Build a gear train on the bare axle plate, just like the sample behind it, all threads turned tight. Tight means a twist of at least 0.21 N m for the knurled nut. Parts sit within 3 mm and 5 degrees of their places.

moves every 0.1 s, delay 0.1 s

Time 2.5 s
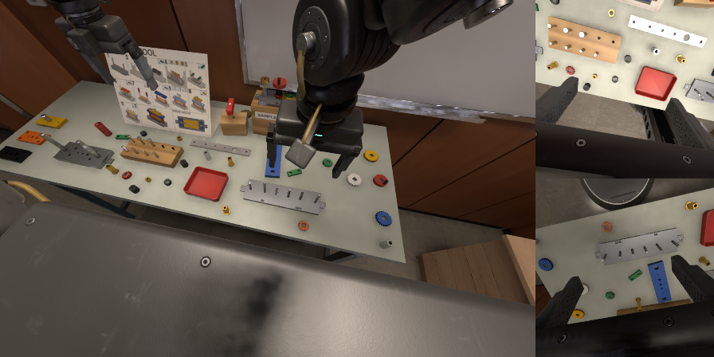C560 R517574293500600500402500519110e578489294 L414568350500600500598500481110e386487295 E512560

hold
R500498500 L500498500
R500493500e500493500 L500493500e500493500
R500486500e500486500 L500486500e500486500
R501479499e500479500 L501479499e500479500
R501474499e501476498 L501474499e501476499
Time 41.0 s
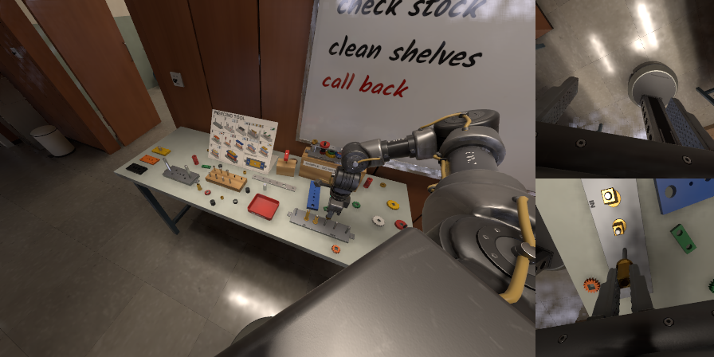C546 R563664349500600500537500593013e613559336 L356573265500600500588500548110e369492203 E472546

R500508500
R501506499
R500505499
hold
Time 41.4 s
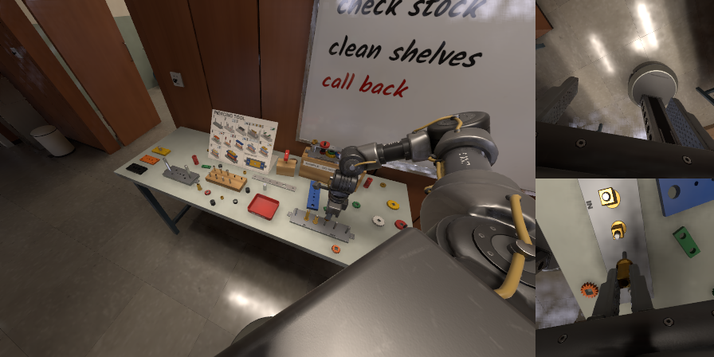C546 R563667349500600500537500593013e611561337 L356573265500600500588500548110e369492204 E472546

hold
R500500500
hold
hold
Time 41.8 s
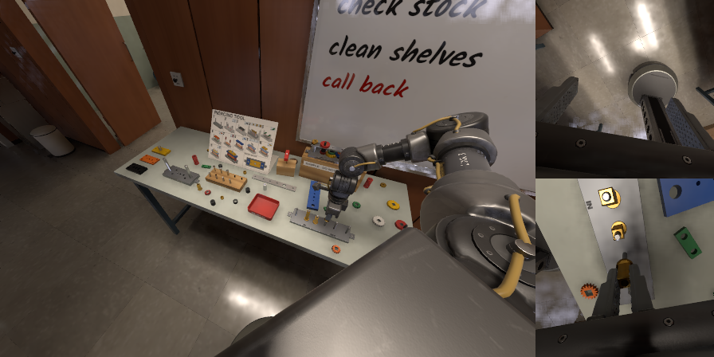C546 R563668349500600500537500593013e611561337 L356574265500600500588500548110e370492203 E472546

R500507500
R500514500
R500518500
R500519500
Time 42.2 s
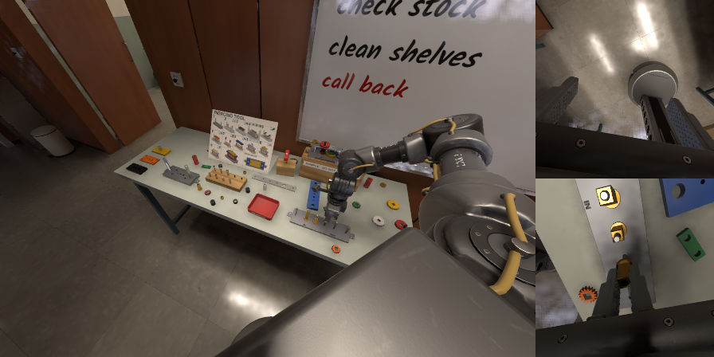C546 R563672349500600500536500593013e609564338 L356573265500600500588500548110e369492204 E472546

R500519500
R500517500
R500513500
R500508500
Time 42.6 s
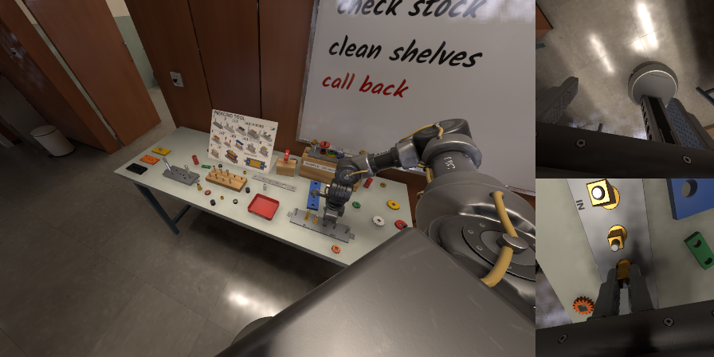C546 R563679349500600500536500593013e607567339 L356573265500600500588500548110e369492204 E472546

R500504500
hold
hold
R500500500500500500510
hold
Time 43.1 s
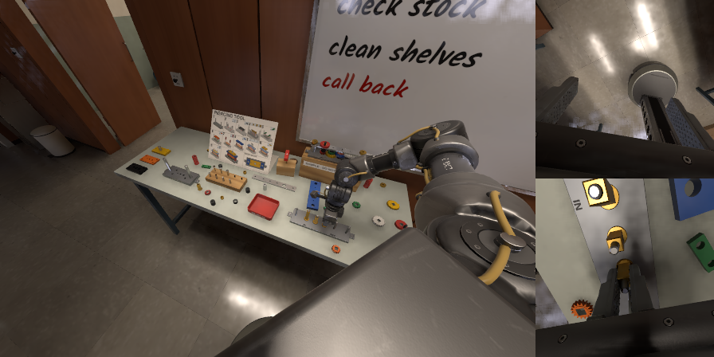C546 R563680349500600500537500593013e607568339 L356573265500600500588500548110e369492204 E472546

hold
hold
R500496500
R500488500
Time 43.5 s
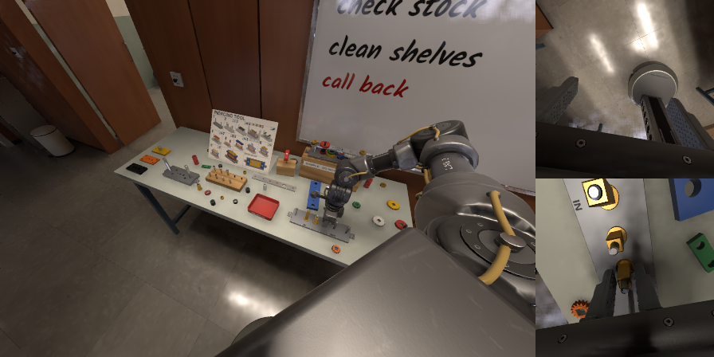C546 R563680349500600500537500593023e607568339 L356573265500600500588500548110e369492204 E472546

R500477500e507487497
R500467500e509481496
R497465502500505500504
R492469507500514500500
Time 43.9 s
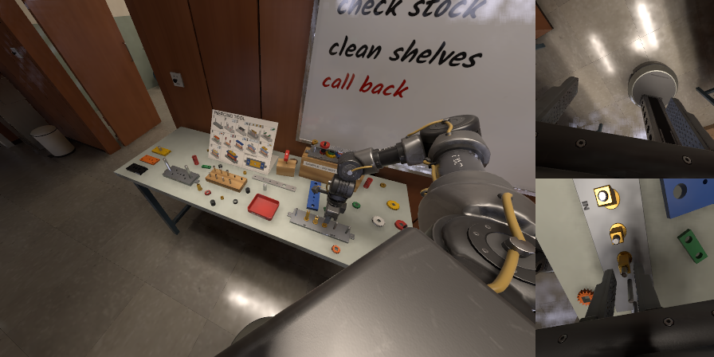C546 R563671349500600500537500593023e609564338 L356574265500600500588500548110e369493203 E472546

R489480510499518500500
R489490511499517500500
R492498508500512500500
R496500504500507500500
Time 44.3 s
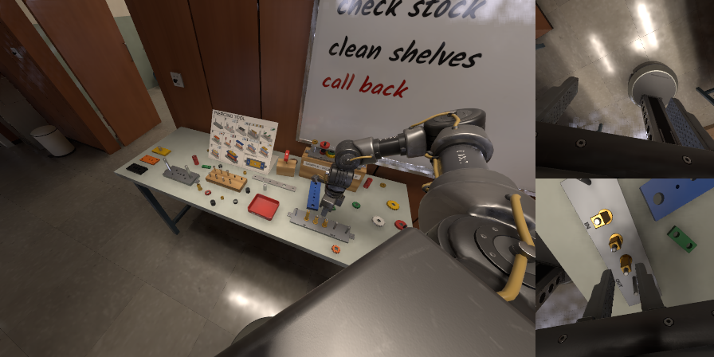C546 R559663353500600500557501582027e609560339 L356574265500600500588500548110e369493204 E472546

R499500500500502500500
hold
hold
hold
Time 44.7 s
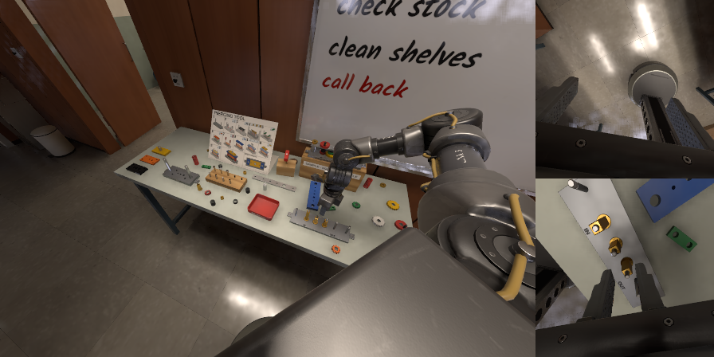C546 R558663353500600500559500580027e607560340 L356574265500600500588500548110e369493204 E472546

B505500506
B513500518
B524501532
L496502502 B533501544
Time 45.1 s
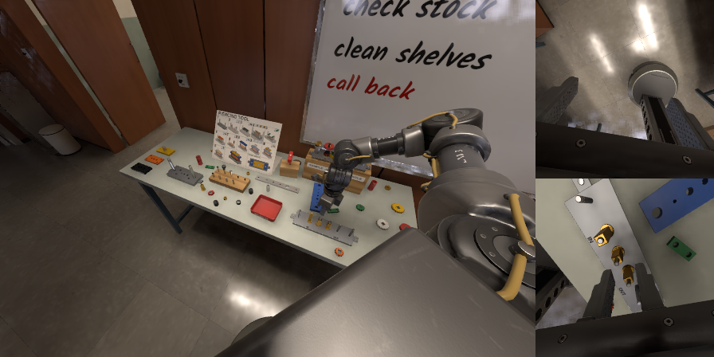C546 R558663354499600500559500580027e608560338 L356573265500600500588500548110e368493205 E472546

R495501503 B541502553
B548503562
L498501500 B554503570
R499499500 B558504575
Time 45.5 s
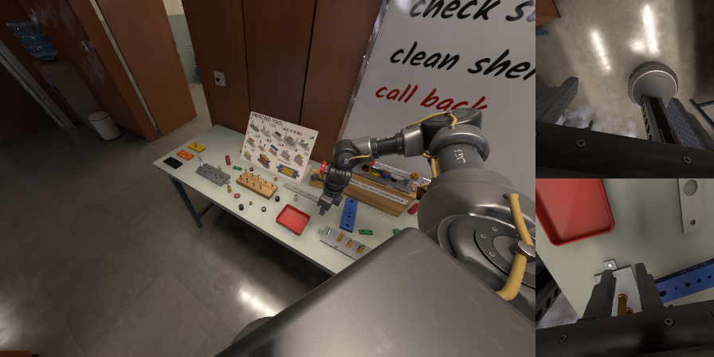C546 R558664353499600500559501580027e612560334 L356574264500600500588500548110e370493204 E472546

L498501499 B559504578
B561505580
L498501499 B559504576
B556504572
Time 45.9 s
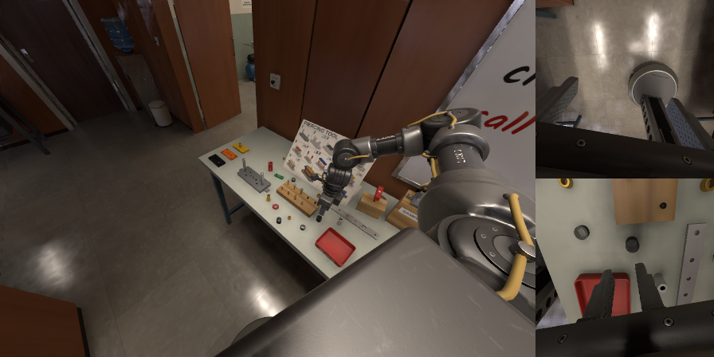C546 R558664353500600500559501580027e612560333 L356574264500600500588500548110e370493204 E472546

B552503566
B546503559
B538502550
B530502538
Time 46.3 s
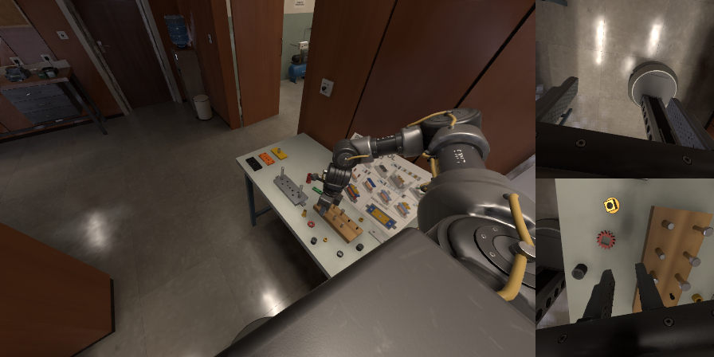C546 R558664353500600499559501580027e608560339 L356574264500600500588500548110e370493202 E472546

R502499497 L502499498 B521501525
B510501512
R504500498 L504498499
hold
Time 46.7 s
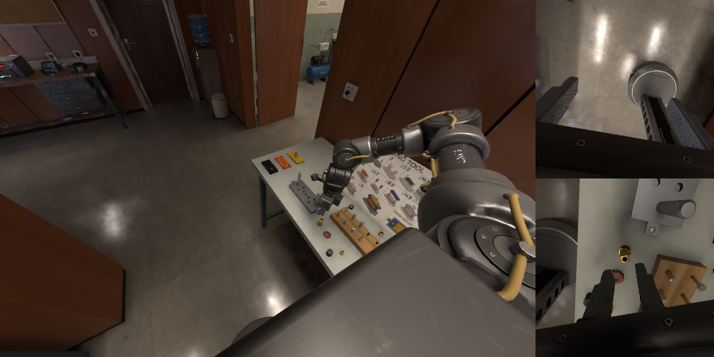C546 R559664353500600499559500580027e608560339 L356574264500600500588500548110e370493202 E472546

R503499498
hold
R498500501
hold
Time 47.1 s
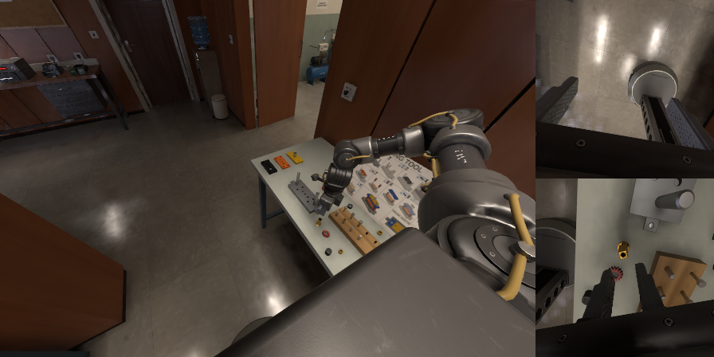C546 R558663353500600500559500580027e607560340 L356574265500600500588500548110e369493204 E472546

hold
hold
hold
hold
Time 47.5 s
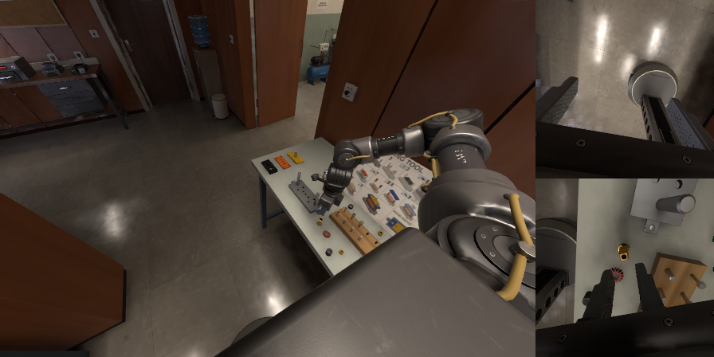C546 R559664353500600500559500580027e607560339 L356574265500600500588500548110e369493204 E472546

R499511499 B500500500
R499523499
R500532498
R501533499
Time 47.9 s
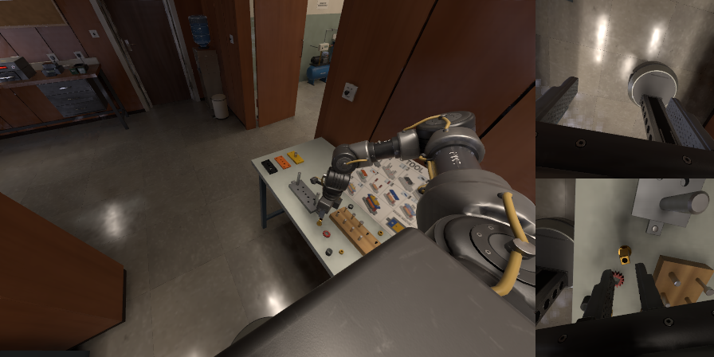C546 R559671353500600500559500580027e606564340 L356574265500600500588500548110e370493203 E472546

R501530499
R500525500
R500518500
R500513500
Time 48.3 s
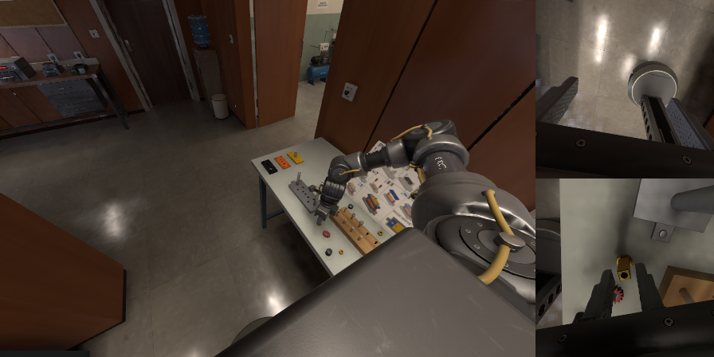C546 R558681353500600499559501580027e603569341 L356574264500600500588500548110e369493203 E472546

R500507500
hold
hold
hold
R500500500500500500479
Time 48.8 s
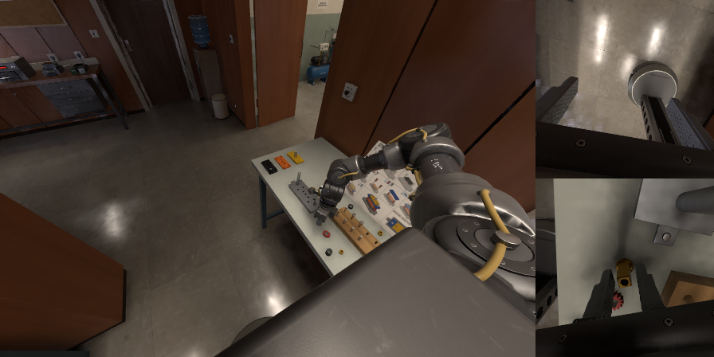C546 R559683353500600500559500580027e602571341 L356574265500600500588500548110e369493203 E472546

hold
hold
hold
hold
hold
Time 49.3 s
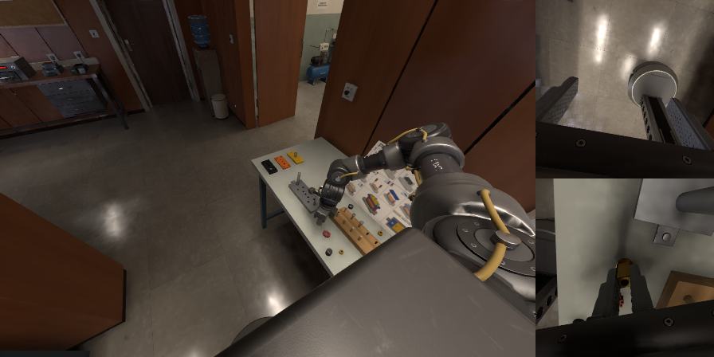C546 R559683353500600500559500580013e602571341 L356574265500600500588500548110e369493203 E472546

R500493499
R500481499
R500466500
R500453500e512473496
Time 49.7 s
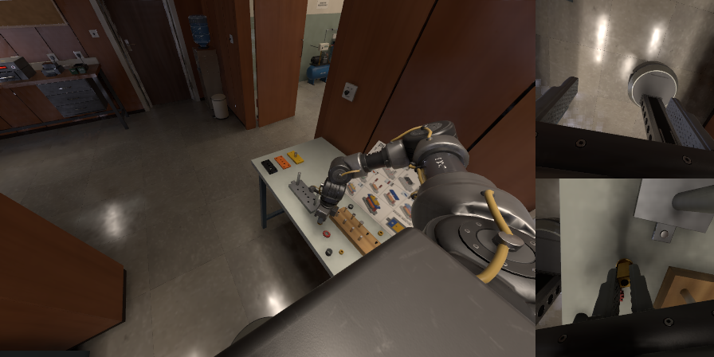C546 R559679352500600500559500580013e603569341 L356574264500600500588500548110e369493203 E472546

R501447499500496500500
R504447496500489500500
R506460494499483499500
R507477493499480499500
